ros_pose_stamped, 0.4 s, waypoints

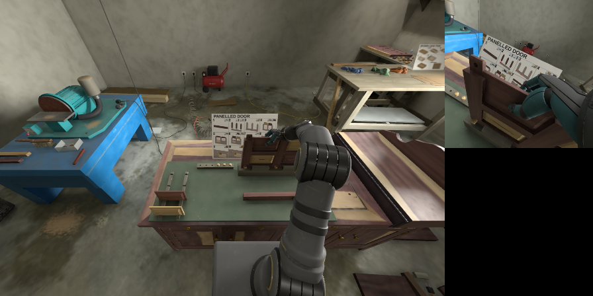R 597 -63 267, -1 42 -91, 100 0 0, 11, tips 14 29 104, 19 53 104, 4 53 102. Base. Head 0 45. Camera 22 158 806, 71 0 -71, 0 -100 0
pose: {position: {x: 0.5975, y: -0.0634, z: 0.2671}, orientation: {x: -0.689, y: -0.692, z: -0.151, w: 0.155}}
gripper: {position: 0.0111}
thumb: {thumb_x: 0.0135, thumb_y: 0.0291, thumb_z: 0.1038}
index: {index_x: 0.0185, index_y: 0.0528, index_z: 0.1040}
middle: {middle_x: 0.0040, middle_y: 0.0528, middle_z: 0.1023}
base: {forward: 0.0000, left: 0.0000, turn_left: 0.000}
head: {pan: 0.001, tilt: 0.786}

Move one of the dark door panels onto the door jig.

pose: {position: {x: 0.5870, y: -0.0640, z: 0.3635}, orientation: {x: -0.690, y: -0.691, z: -0.151, w: 0.154}}
gripper: {position: 0.0000}
thumb: {thumb_x: 0.0140, thumb_y: 0.0432, thumb_z: 0.0988}
index: {index_x: 0.0180, index_y: 0.0461, index_z: 0.1017}
middle: {middle_x: 0.0041, middle_y: 0.0451, middle_z: 0.0986}
base: {forward: 0.0001, left: -0.0001, turn_left: 0.000}
